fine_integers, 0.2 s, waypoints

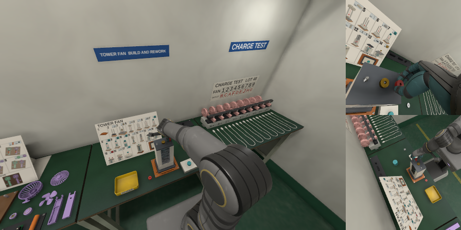R 454 -15 256, -1 0 -100, 87 -50 -1, 13, tips 14 26 104, 20 51 105, 5 52 105. Base. Camera 20 128 776, 75 -29 -60, -36 -93 0
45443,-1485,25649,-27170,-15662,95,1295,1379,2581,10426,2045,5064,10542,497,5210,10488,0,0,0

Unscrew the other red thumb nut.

45458,-1571,25738,-23477,-20926,24,0,1279,3881,10026,1924,4467,10341,470,4554,10217,10,15,-2
